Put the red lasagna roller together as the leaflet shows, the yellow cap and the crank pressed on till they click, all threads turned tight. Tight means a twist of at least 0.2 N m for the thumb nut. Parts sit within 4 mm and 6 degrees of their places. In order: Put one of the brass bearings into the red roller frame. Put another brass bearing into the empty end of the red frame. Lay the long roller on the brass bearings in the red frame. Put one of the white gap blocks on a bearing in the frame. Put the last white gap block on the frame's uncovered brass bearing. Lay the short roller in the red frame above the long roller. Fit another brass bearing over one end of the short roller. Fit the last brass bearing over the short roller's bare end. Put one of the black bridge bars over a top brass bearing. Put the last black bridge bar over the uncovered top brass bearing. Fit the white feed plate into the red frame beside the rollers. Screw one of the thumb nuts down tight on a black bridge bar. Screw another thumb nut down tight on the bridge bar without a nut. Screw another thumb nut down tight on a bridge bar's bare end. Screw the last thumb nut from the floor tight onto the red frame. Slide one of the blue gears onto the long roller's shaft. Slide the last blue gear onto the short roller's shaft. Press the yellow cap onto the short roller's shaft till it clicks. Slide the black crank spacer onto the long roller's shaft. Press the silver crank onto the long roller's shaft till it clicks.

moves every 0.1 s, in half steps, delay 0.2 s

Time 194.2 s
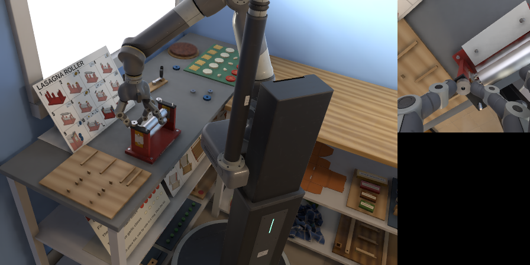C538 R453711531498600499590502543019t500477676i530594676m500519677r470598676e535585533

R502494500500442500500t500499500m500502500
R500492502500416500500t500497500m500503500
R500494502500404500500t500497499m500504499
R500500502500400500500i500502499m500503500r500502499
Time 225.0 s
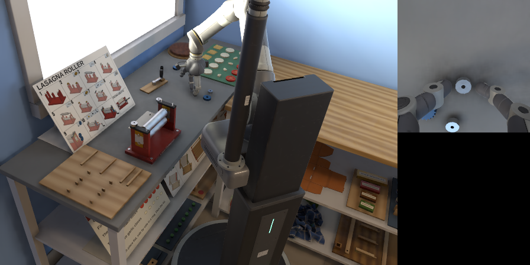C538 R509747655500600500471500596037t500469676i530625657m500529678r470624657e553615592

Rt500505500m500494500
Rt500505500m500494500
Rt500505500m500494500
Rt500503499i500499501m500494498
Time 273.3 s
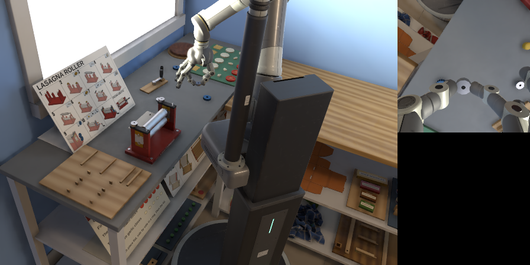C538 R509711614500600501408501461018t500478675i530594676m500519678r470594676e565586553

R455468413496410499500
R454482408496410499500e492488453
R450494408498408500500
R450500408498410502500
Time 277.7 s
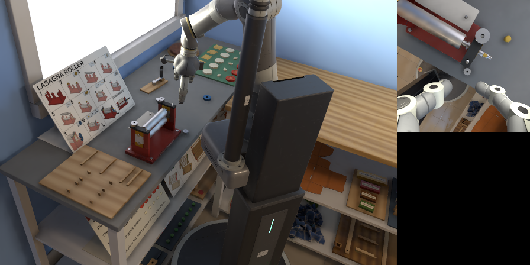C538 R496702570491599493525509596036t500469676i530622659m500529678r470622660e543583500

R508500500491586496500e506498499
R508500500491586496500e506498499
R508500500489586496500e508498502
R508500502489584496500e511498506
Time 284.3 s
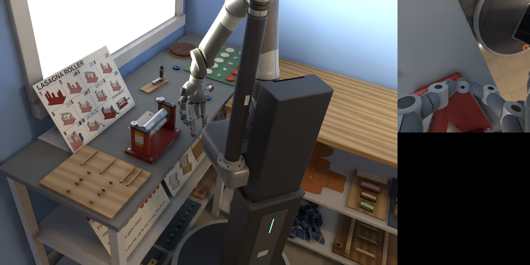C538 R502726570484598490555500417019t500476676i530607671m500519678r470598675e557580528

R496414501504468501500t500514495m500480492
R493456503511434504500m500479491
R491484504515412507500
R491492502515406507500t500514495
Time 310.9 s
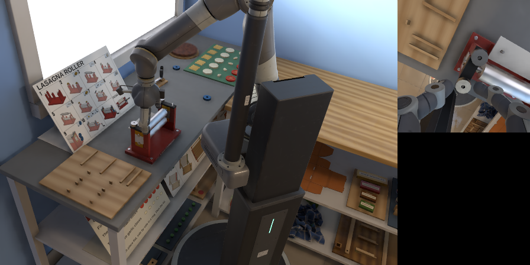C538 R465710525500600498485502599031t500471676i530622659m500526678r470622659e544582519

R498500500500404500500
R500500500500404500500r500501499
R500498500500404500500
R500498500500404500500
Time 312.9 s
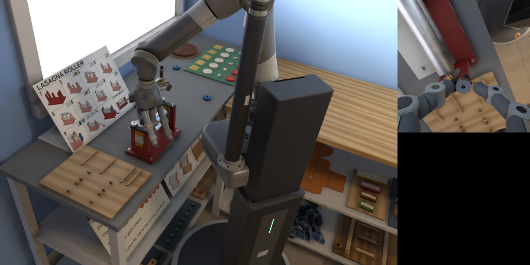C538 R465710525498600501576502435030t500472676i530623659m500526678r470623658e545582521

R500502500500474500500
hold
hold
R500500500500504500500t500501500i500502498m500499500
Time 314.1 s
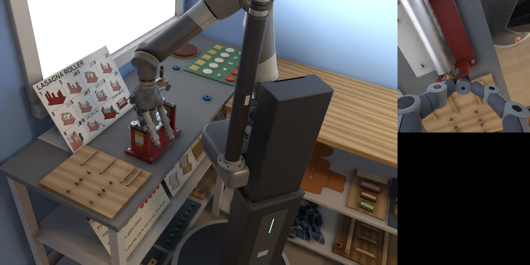C538 R465711525499600502547502412022t500474676i530622660m500520679r470623659e544582521

R498500500500594500500i500493506r500491507
R498500500500594500500t500510497i500494504m500486495r500491507
R498500500500596500500i500495503m500487495r500494504
R498498500500596500500i500496503r500497502
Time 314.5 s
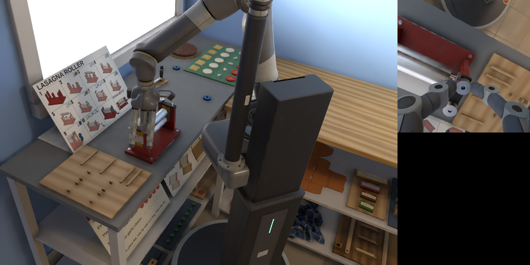C538 R465711525501600502468502405019t500477676i530611668m500520678r470610669e543582520

R498498500500596500500i500492505
R498500502500598500500
R500500502500600500500i500498501
R500500502500600500500i500498501
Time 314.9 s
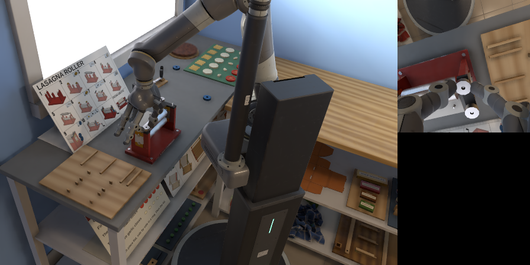C538 R464711525502600501416502445019t500477676i530604672m500520678r470606672e542582520

R500500502500600500500i500497501r500502498
R500498502500600500500
R500500502500600500500i500496502
R500500502500598500500i500495502
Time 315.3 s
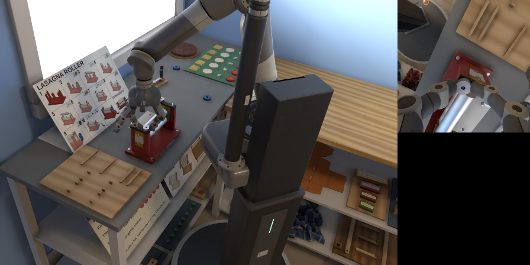C538 R464711525503600499402503520019t500477676i530601674m500520678r470603673e541582520

R502498502500596500500
R502498502500596500500
R502500500502596500500i500498501
R502500500502596500500
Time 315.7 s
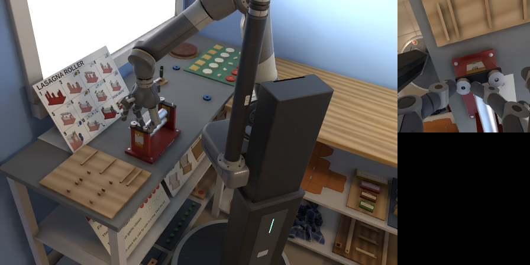C538 R464711525502600498443503582019t500477676i530596676m500520678r470602674e542582519

R502498500500596500500
R502498500500594500500
R502498500500594500500
R502498500500594502500
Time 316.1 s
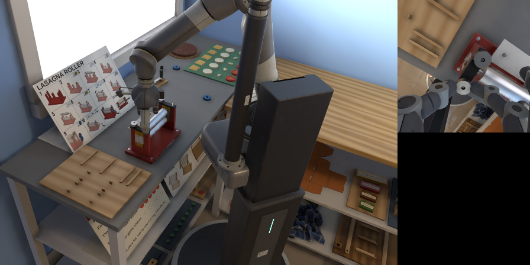C538 R465711525500600498513502599019t500477676i530595676m500520678r470602674e543582519

R502500500500592502500
R502498500500590500500
R502498500500592498500
R502500498500592500500
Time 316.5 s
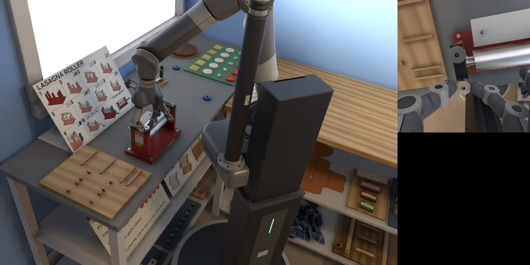C538 R465711525498600498581502559019t500477676i530595676m500520678r470602674e544582518

R502498498500588500500
R500498500500556500500
hold
R502498500500502500500
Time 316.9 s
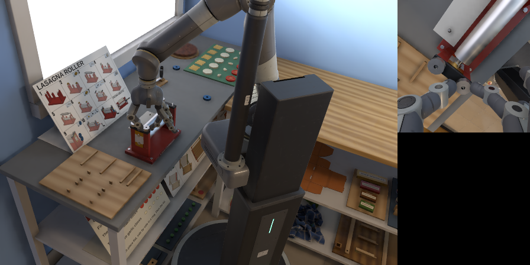C538 R465711525498600499599502512019t500477676i530595676m500520678r470602674e545581518

hold
Rt500508497m500490496r500506497
R500498500500490500500t500503499m500496499r500502499
R500496500500474500500t500499500m500501500r500499500
R502494500500448500500t500498500m500502500
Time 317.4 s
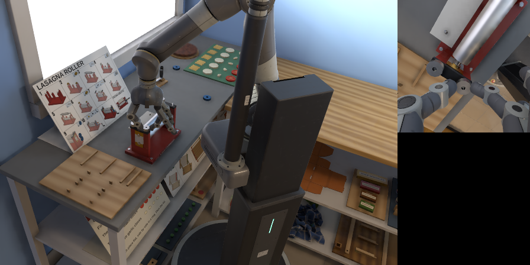C538 R465711525498600499599502512020t500477676i530595676m500520678r470604673e545581518

R502494500500422500500t500497500m500503500r500498501
R500496502500410500500t500496500m500504500
R498498502500408500500t500496500i500505497m500504500r500504498
R498500500500406500500t500498500i500512494r500508495
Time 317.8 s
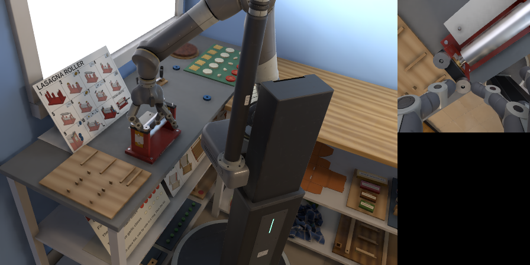C538 R465710525498600499583502555025t500474676i530595676m500523678r470602674e545581518

R500500500500406500500i500519489r500513491
R500500502500408500500i500519488r500514489e495502495
R500500500500408500500i500516489r500513490
R500500498500404500500i500511492r500510492
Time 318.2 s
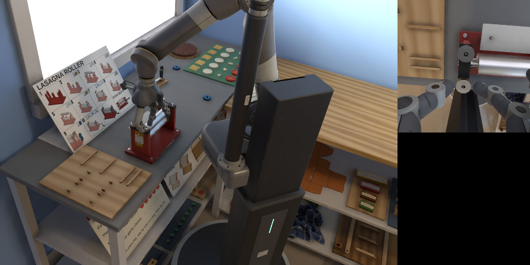C538 R465710526499600498526502597031t500472676i530610668m500526678r470612667e544582519

R500500502500404500500i500506495
R498500500500404500500i500503497r500502498
R498500500500404500500r500501499
R500498500500404500500i500504497r500501499
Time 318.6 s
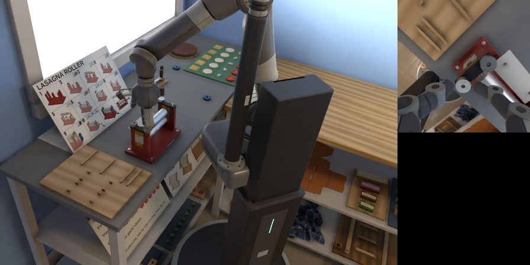C538 R464710525501600498446502584031t500472676i530622659m500526678r470624658e543582519

R500498500500404500500r500503497
R500500498500402500500i500502498
R500500498500400498500i500501499
R500500500500400498500
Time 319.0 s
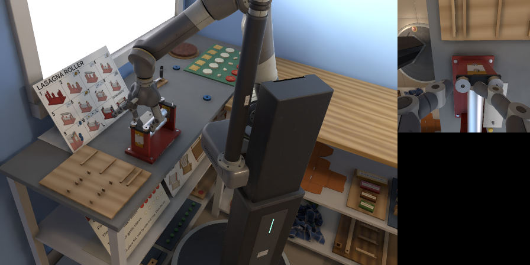C538 R464710525502600499406502533031t500472676i530624657m500526678r470623659e543582519

R500500500500400500500
R502500498500400500500
R502500498500402500500
R500500500500404500500
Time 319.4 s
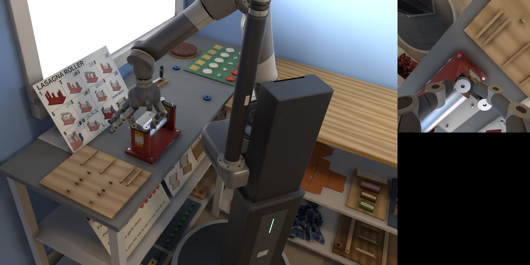C538 R464710525502600501410502456031t500472676i530625657m500526678r470622659e543582520

R500500500500404500500
R502500500500404500500
R502498500500404500500
R502498500500404500500
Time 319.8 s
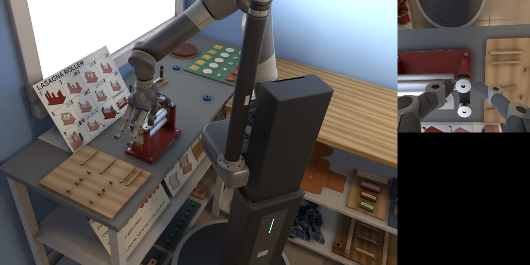C538 R465710525501600502474502404031t500472676i530625657m500526678r470622659e544582520

R502500500500406500500
R502502500500408500500
R502502500500408500500
R500504500500408500500
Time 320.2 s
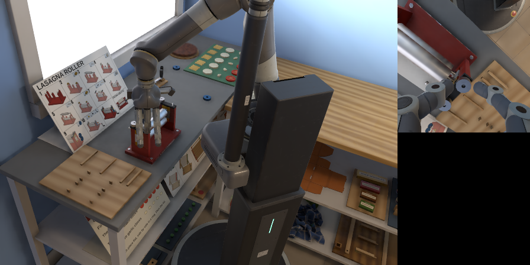C538 R465710525499600502545502411031t500472676i530625657m500526678r470622659e545582521

R500506500500408500500
R500504500500436500500
R500500500500476500500
hold
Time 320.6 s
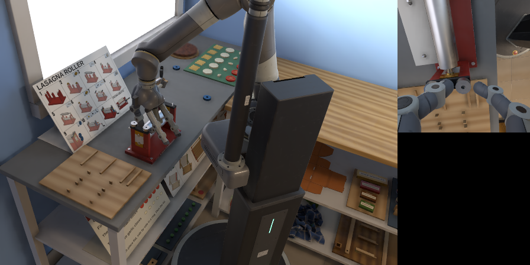C538 R465711525498600501589502455031t500472676i530625657m500526678r470622659e545582522

hold
Rt500503500m500498500r500502498
R502500502500504500500t500506500m500495500
R502500500500512500500m500495500
R500500500500522500500t500506500m500495500
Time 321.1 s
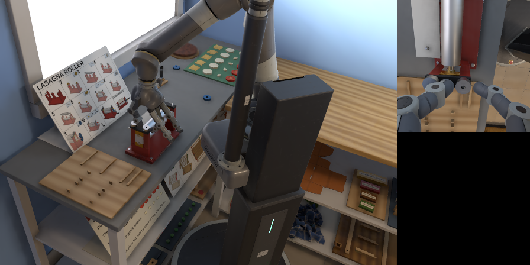C538 R465711525498600501589502455027t500474676i530625657m500524678r470622660e545582522

R500500500500550500500t500501500m500495500
R500500500500578500500t500502499m500499499
R500500500500590500500t500505498i500498502m500494498r500502498
R498502498500592500500t500509497i500493506m500489496r500498501e494500490
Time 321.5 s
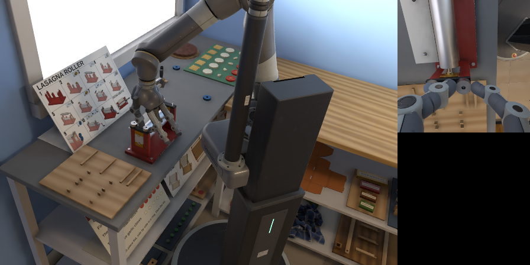C538 R465711525498600502573502432021t500476677i530625657m500521679r470621660e545582521

R498500498500592500500t500510496m500486495r500494505
R500500498500594500500i500492506r500493506
R500500500500594500500i500492506r500494504
R498500500500594500500i500492506r500495503
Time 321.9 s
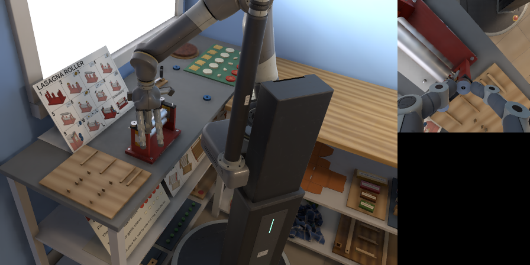C538 R465711525500600502500502400019t500477676i530618663m500520678r470614666e543582520

R498500500500596500500t500509497i500492505r500495503
R498498502500598500500i500492505r500493504
R498498502500598500500i500492505r500492505
R500500502500600500500i500492505r500493504
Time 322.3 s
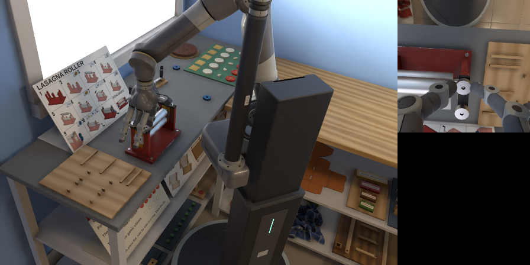C538 R465711525502600502440502420019t500477676i530609669m500520678r470608669e542582520

R500500502500600500500i500492504r500495503
R500498502500600500500
R500498502500600500500
R500500502500600500500i500496501
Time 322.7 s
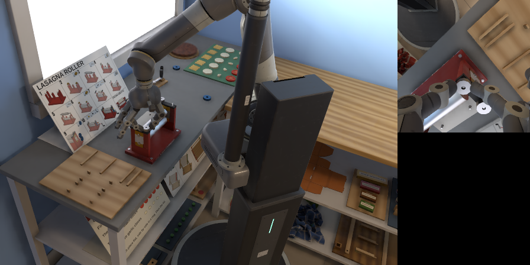C538 R464711525503600500400503495019t500477676i530598675m500520678r470600674e541582520

R500500502502598500500
R502498502502596500500
R502498502500596502500
R502500502500596502500
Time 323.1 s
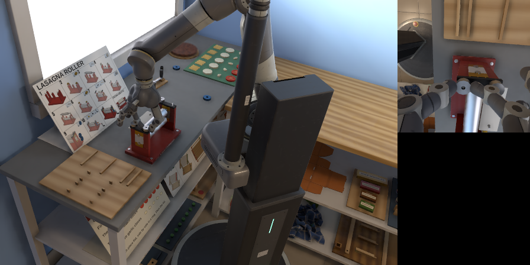C538 R465711525502600499425502566019t500477676i530594676m500520678r470599675e542582519

R502498502500596500500
R502498502500596500500
R502500500500594500500
R502498500500594500500
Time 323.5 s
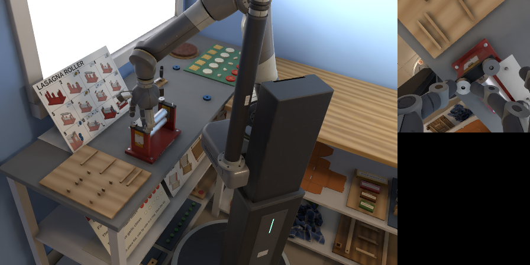C538 R465711525501600498480502598019t500477676i530594676m500519678r470599675e543582519

R502498500500592500500
R502500500500592500500
R502498500500592500500
R502498500500592500500
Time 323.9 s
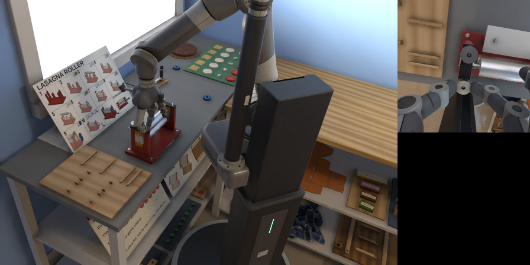C538 R465711525499600498550502586019t500477676i530594676m500520678r470599675e544582518

R502500500500592500500
R502498500500588500500
R502498500502556500500
hold
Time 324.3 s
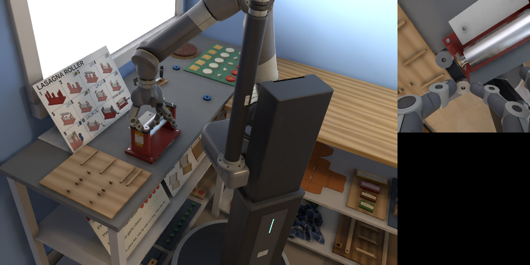C538 R465711525498600499597502525019t500477676i530594676m500519678r470599675e544582518

hold
hold
R502498500500488500500t500505499m500493498
R502496500500472500500t500501500m500499500
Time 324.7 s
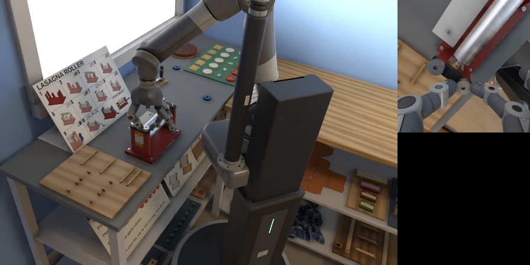C538 R465711525498600500599502516019t500477676i530594676m500519678r470599675e545582518

R500494500500444500500t500499500m500501500
R500494500500420500500t500498500m500503500
R500496502500410500500t500496500m500504500
R500498500498408500500e495500495
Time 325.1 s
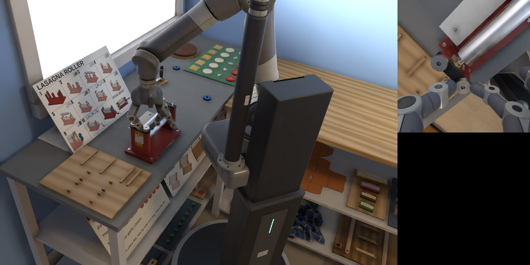C538 R465710525498600499589502546022t500476676i530594676m500521678r470599675e545581518

R500500500498408500500i500506498m500503500r500505497
R498500500500406500500i500518491r500514491
R500500502502406500500i500520489r500519487
R500500500500406500500i500518489m500501500
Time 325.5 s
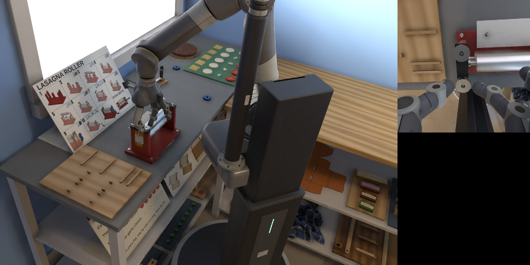C538 R465710525499600498536503593029t500472676i530598675m500525678r470602673e544581518

R500500500500406498500t500500499i500514490r500512491
R498500500500406500500i500509492r500507494
R498500500500404500500i500505495r500505496
R500498500500404500500i500504496
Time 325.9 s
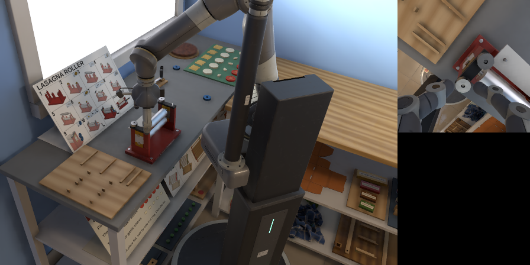C538 R465710525501600498465502593030t500472676i530621660m500526678r470622660e543582518

R500498500500404500500i500505496r500504496
R500500500500402500500r500502498
R500500498500402500500i500505496
R500500498500402500500i500502498r500503497
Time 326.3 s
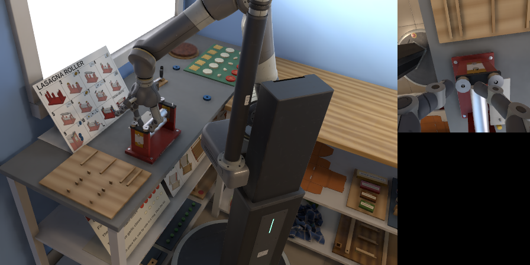C538 R464710525502600499406502535030t500472676i530623659m500526678r470623659e542582519

R500500500500402498500
R500500500500404498500
R500500498500404500500i500502498
R502500498500402500500
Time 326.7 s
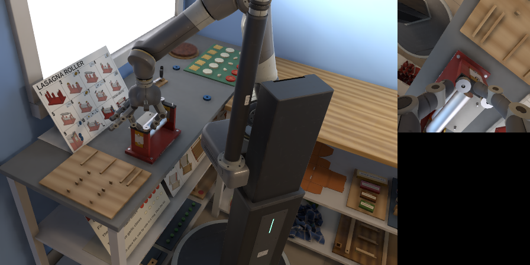C538 R464710525502600501408503461030t500472676i530623659m500526678r470623659e542582520

R502498500500402500500i500503497
R500498500500404500500
R500500500500404500500
R502500500500404500500
